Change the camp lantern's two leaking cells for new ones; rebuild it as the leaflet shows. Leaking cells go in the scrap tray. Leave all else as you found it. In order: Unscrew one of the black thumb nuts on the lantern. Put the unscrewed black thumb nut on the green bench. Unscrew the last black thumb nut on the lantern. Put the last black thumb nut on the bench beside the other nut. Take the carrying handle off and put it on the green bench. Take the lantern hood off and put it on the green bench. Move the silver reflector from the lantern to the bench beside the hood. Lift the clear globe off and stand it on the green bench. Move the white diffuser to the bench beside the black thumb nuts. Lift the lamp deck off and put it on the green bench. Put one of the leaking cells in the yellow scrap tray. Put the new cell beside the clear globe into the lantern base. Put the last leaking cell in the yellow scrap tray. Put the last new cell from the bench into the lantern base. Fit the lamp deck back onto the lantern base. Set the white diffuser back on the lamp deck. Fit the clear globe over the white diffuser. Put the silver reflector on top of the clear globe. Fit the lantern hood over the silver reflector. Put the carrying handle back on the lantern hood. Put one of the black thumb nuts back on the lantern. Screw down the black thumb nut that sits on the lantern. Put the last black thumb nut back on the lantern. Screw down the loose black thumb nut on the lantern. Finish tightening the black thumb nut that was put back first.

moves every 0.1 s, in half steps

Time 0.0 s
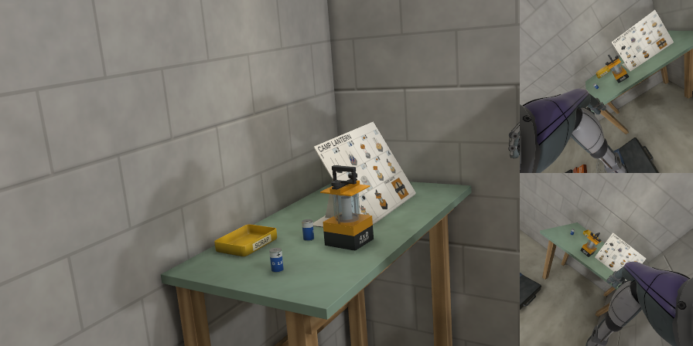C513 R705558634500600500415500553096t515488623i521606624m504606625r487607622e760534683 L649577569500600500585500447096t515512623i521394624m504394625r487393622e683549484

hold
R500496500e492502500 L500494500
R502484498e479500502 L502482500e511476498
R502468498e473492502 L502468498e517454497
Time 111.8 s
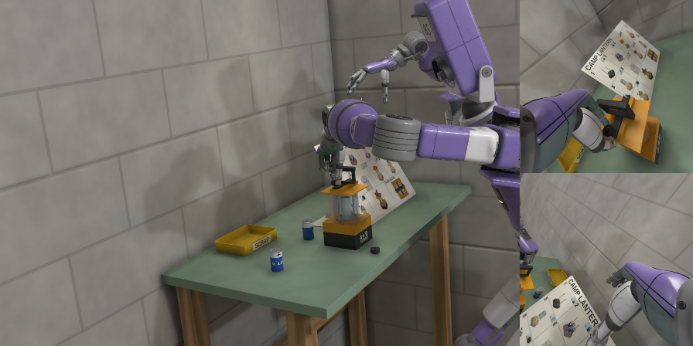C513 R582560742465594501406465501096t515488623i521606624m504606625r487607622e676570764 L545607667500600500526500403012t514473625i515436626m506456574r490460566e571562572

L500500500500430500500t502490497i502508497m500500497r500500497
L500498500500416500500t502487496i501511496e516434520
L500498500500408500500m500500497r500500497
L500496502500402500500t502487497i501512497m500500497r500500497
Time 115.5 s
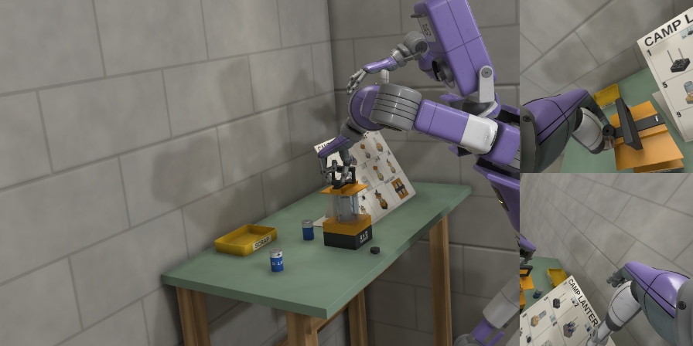C513 R583560742466594501406466501096t515488623i521606624m504606625r487607622e676570764 L545607667500600500596500473010t514471624i515436625m507456569r490460561e573547585

L500498500500408500500m500500497r500499497
L500498500500424500500t502488497i502511497
L500498500498452500500t501495499i501504499m499500500r500500501e506490550
L500498500498482500500t500501500i500499500m500500502r500501502
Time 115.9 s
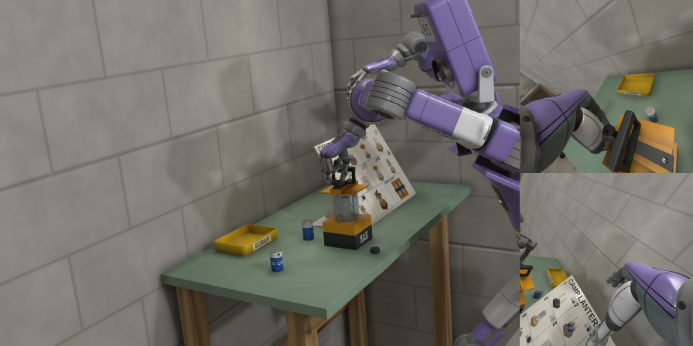C513 R582560742466594501406466501096t515488623i521606624m504606625r487607622e676570764 L545607667500600501596500527010t514472624i516436625m507456566r490459558e574543599

L500498500500516500500
L502500500500548500500t500501500i499498500
L500500500500576500500t501502500i500498500e496512430
L500500500500592500500t500504500i500496500
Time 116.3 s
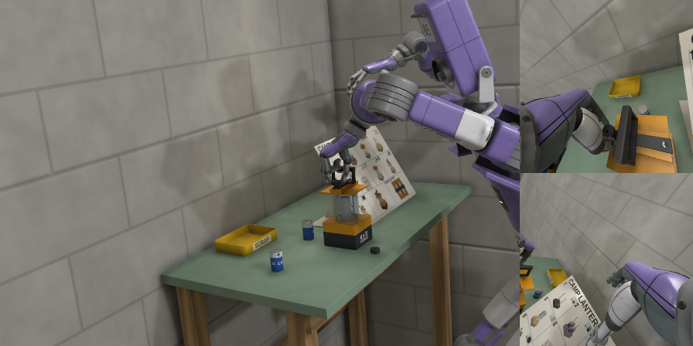C513 R582560742465594500406465501096t515488623i521606624m504606625r487607622e676570764 L545607667500600500600500496014t514473625i515433625m507456568r490460560e574544591

L502502500500602500500m500500502r500500503
L502502500500602500500r500500505e499542418
L500502500500598500500t501501500i500499500m499499503
L498500500502596500500m499500502r500500503
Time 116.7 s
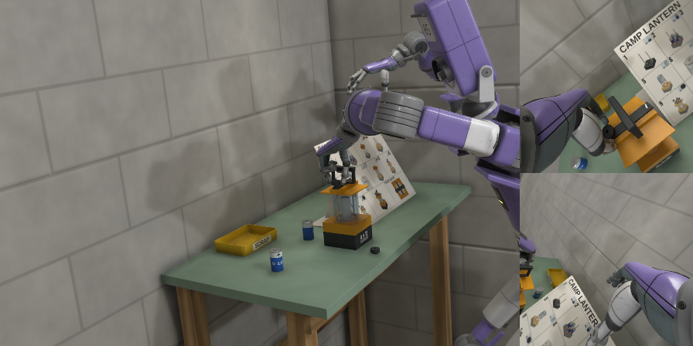C513 R583560742465594500406465501096t515488623i521606624m504606625r487607622e676570764 L545607667499600499570500429019t514477624i515430626m507456570r490460564e573552575

L498502500502586498500m500500502
L500502500502574498500m500500502
L500500500502552500500t500494500i500506500m500500503r500500501
L500500500500526500500t500488500i501512500
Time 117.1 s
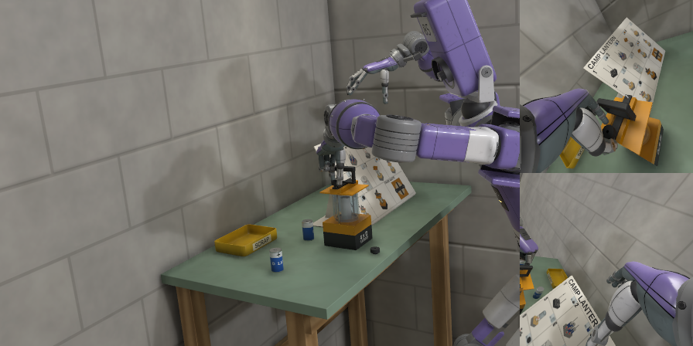C513 R582560742465594500406465501096t515488623i521606624m504606625r487607622e676570764 L545607667499600501523501403017t515476625i515431626m506456573r490460566e571563572

L500500500500494500500t500495500i500506500e502490502
L500500502500460500500t500496498i500503498m500500499r500500499e511462496
L500500500500436500500t501490497i501507497m500500497r500500497
L500500500500420498500t502486496i502511496
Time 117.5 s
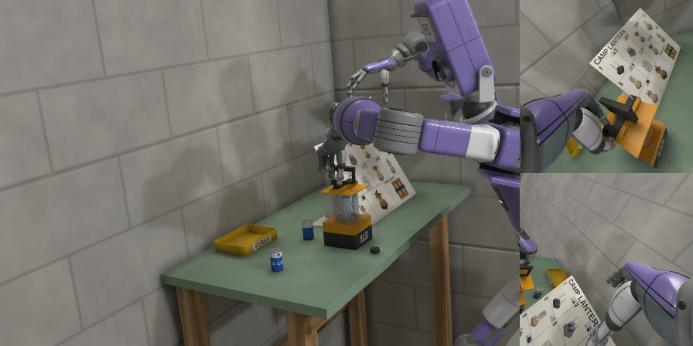C513 R583560742465594501406465501096t515488623i521606624m504606625r487607622e676570764 L545607667499600500545500411011t514472624i516436625m506456573r490460565e572557572

L500498500500410498500m500500497r500500497
L500496500500402500500t503486496i501512496m500500497r500500497
L500496502500398500500m500500497r500500497e507444573
L500496502500398500500i501513496m500500497r500500497
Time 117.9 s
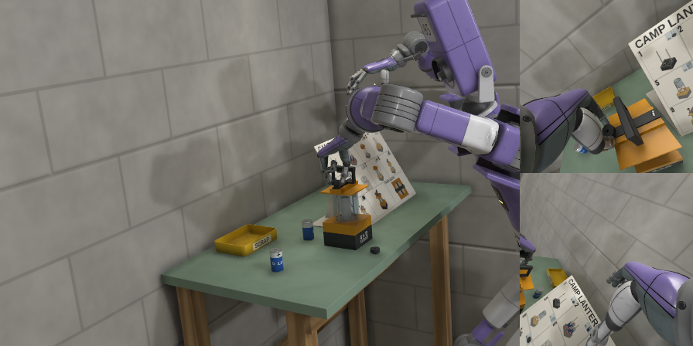C513 R582560742466594501406466501096t515488623i521606624m504606625r487607622e676570764 L545607667501600501592500461010t514471624i515436625m506456569r490460561e574546582

L500496500500400502500m500500497r500499497
L500496500500414502500e494500578
L500496500498434500500t501491498i501508498r500500499
L500498500498464500500t500498500i500502500m500500501r500501501
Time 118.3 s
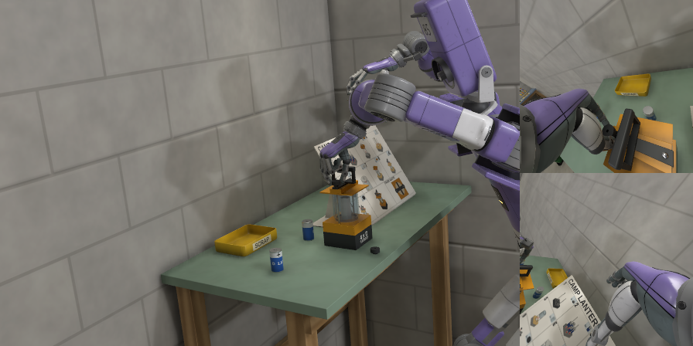C513 R582560742466594501406466501096t515488623i521606624m504606625r487607622e676570764 L545607667500600501597500524010t515471624i515436625m507456566r490459558e573544598

L502498500498496500500t500501500i500499500
L502498500500530500500t501501500i500499500
L500500500500560500500t500502500i500499500
L500502500500584500500t500503500i500498500
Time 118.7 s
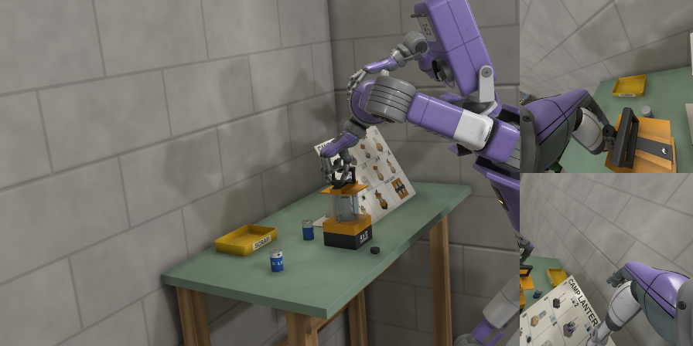C513 R583560742465594500406465501096t515488623i521606624m504606625r487607622e676570764 L545607667500600500600500506013t515473624i515434625m507456567r490460559e573545593

L500500500500596500500i500497500e498530414
L500500500500602500500
L502502500500602500500t500502500m500500502r500500503e501542429
L502502500500598500500i500499500r500500505
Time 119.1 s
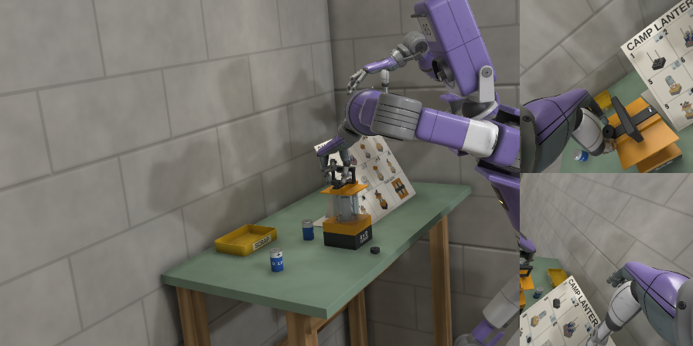C513 R583560742465594500406465501096t515488623i521606624m504606625r487607622e676570764 L545607667499600499577500436017t514476624i515431625m507456568r490460560e572553576

L500500500502592498500t501501500i500499500m500500502r500500505
L498500500502580498500i500499500m500500502
L498500500502568500500t501497500i500503500m500500505r500500502
L500502500500542500500t500491500i500509500
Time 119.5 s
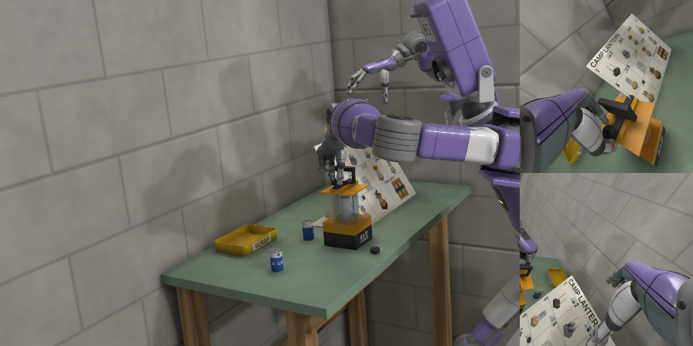C513 R582560742465594500406465501096t515488623i521606624m504606625r487607622e676570764 L545607667499600500526501403018t515476624i515430625m507456571r490460565e570564572

L502502500500512498500t500488500i501512500
L502500500500476498500t500497499i500503499e507476495
L500500500500446500500t501493497i501505497m500500498r500499498
L500500500500424500500t503487496i502510496m500500497r500500497
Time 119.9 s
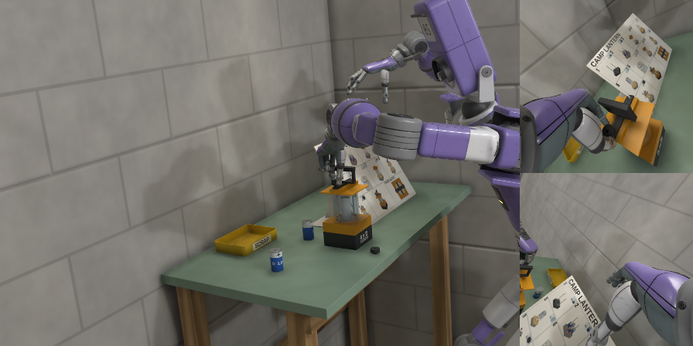C513 R582560742465594500406465501096t515488623i521606624m504606625r487607622e676570764 L545607667500600500538500408011t514472624i515435625m507456574r490460565e571560572

L500498502500410500500i502511496m500500497r500500497
L500496502500404500500t502487497i501512497m500500497r500500497
L500496502500398500500m500500497r500500497e505446564
L500496500500396500500m500500497r500500497
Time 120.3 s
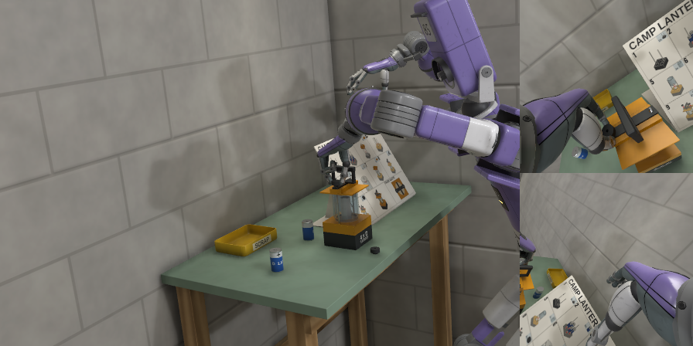C513 R582560742466594501406466501096t515488623i521606624m504606625r487607622e676570764 L545607667501600500589500454010t514471624i515436625m507456569r490460561e573549580

L500496500500396502500t503487496m500500497r500499497
L500496500500406502500e506470589
L500496500498424502500t502489497i502511497m500500498r500500498
L500496500498450500500t501495499i501505499m499500500r500501500
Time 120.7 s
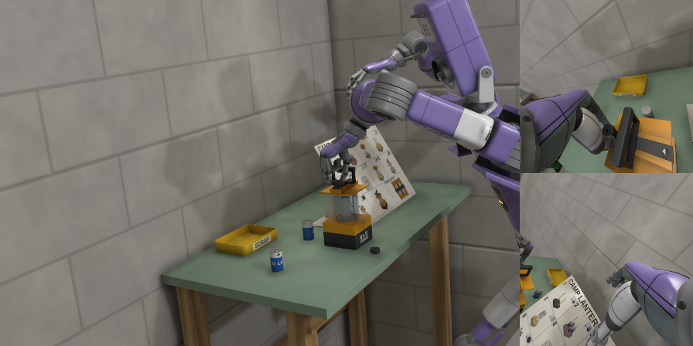C513 R583560742466594501406466501096t515488623i521606624m504606625r487607622e676570765 L545607667500600501598500520010t515471624i515436625m507456566r490459558e574543597

L500496500500478500500t499500500i500499500m500500501r500501501
Lt500501500
Lt500501500i499498500
Lt501502500i500498500
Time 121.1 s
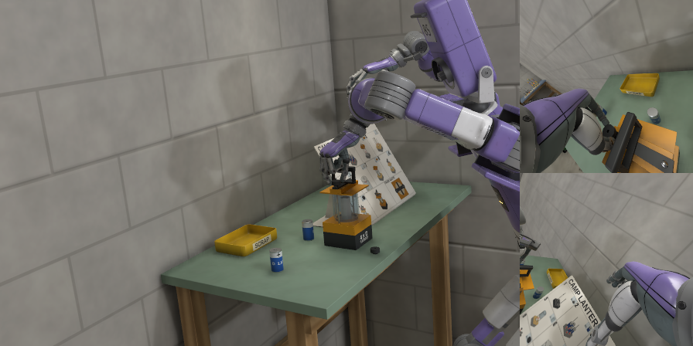C513 R582560742465594501406465501096t515488623i521606624m504606625r487607622e676570765 L545607667499600501596500530013t514473624i515434625m507456567r490460559e574543600

Lt500504500i500496500
Lm500500501r500500501
Lt500502500m500500502r500500504
L500502500498506500500t501501500i500499500m499501505r500500505
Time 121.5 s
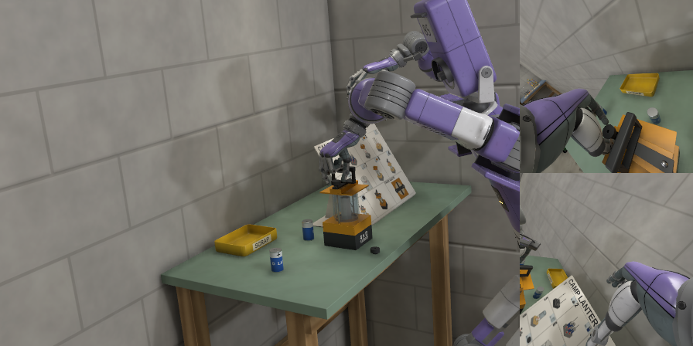C513 R583560742465594500406465501096t515488623i521606624m504606625r487607622e676570765 L545607667499600501596500529018t514477624i515430625m507456568r490460560e574543600

L500502500498530500500m499501505r500500505
L500500500500558500500m500500502e497506446
L500500500502582500500m500500502r500500502
L500502500500598500500e497528409
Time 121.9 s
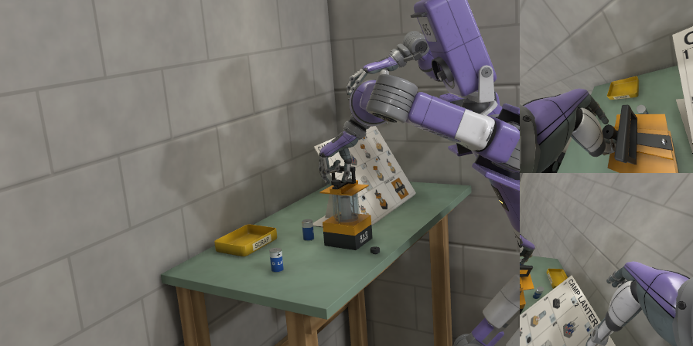C513 R583560742465594500406465501096t515488623i521606624m504606625r487607622e676570764 L545607667500600500600500491019t515477624i515429625m506457572r490460565e573545590

L500502498500602500500m500500502
L500500500500602500500
L500502500500596498500e497546444
L500502500502590498500
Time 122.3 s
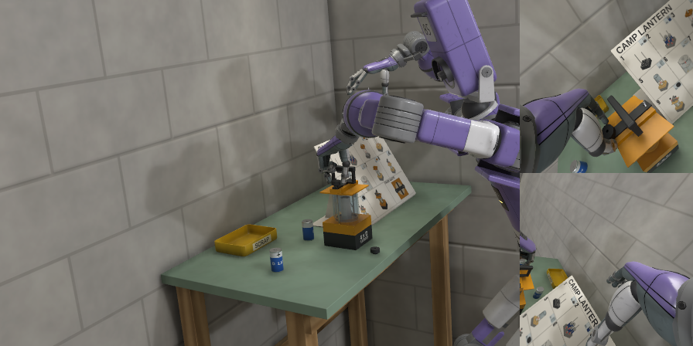C513 R583560742465594500406465501096t515488623i521606624m504606625r487607622e676570764 L545607667500600499567499425019t515477624i515429625m506457574r490460566e572554575

L500500500502584500500
L500500500502572500500t500499500i500502500
L498500502502546498500t500493500i500507500
L500502502500520498500t500488500i501512500
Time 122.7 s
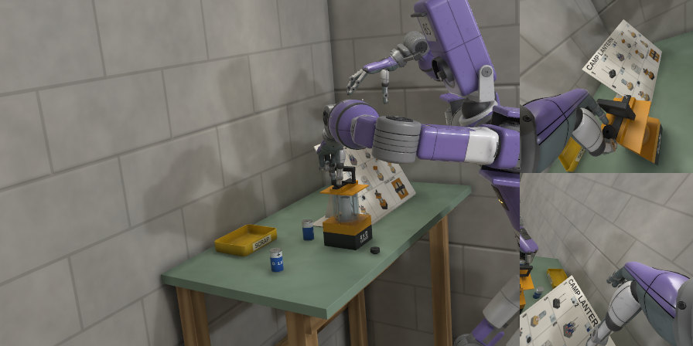C513 R582560742465594500406465501096t515488623i521606624m504606625r487607622e676570764 L545607667500600501521501402015t515475624i515432626m506457574r490460566e570564572

L500500500498502500500t500494500i500507500
L500500500500492500500t501496498i501503498m500500499
L500500500500480500500t502489496i502510496m500500497r500500497
L500498500500466500500t502482494i502516494e509470496
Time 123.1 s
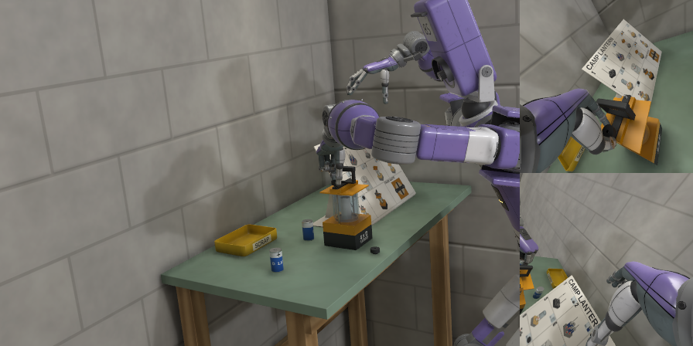C513 R582560742465594500406465501096t515488623i521606624m504606625r487607622e676569764 L545607667500600500526500403011t515472624i516436625m506457573r490460565e571563572

L500496500500446500500i502515495m500500497r500500497
L500496500500428500500t502481494i502517494m500500497r500500497
L500496500500416500500m500500497r500500497
L500496500500404500500t503482495m500500497r500500497e510438549
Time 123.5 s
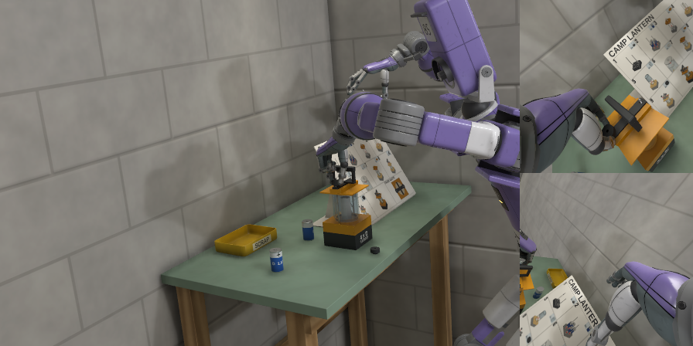C513 R582560742465594500406465501096t515488623i521606624m504606625r487607622e676570764 L545607667500600500569500428009t514471624i515437625m507457569r490460561e573553575

L500496500500400500500m500500497r500499497
L500498500500394500500
L500500500500396500500m500500497r500499498e505464593
L500500500500406500500
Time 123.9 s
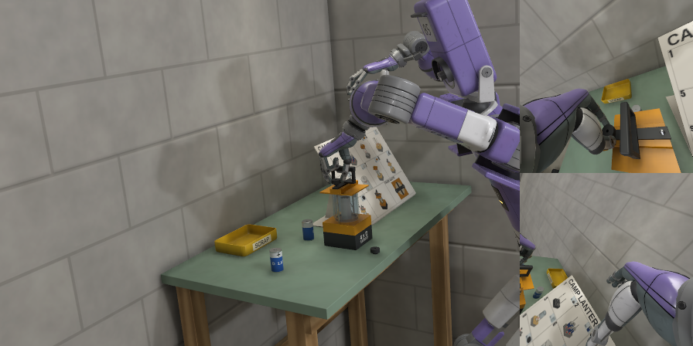C513 R582560742466594501406466501096t515488623i521606624m504606625r487607622e676570764 L545606667500600501600500495009t515471624i515437625m507457565r490459557e574543591

L502500500498430500500
L502500500498462500500m500499498r500499499
L500500500498484500500
hold
